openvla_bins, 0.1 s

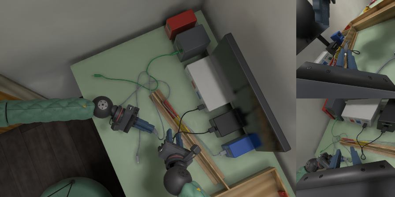R 93 131 1113, 1 -59 81, 85 43 30, 29. L 9 120 1221, 91 41 9, -37 66 66, 9. Base. Camera 2133, 2 -16 -99

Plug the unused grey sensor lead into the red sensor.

128 128 128 128 128 128 68 130 125 127 135 132 141 0 128 128 128
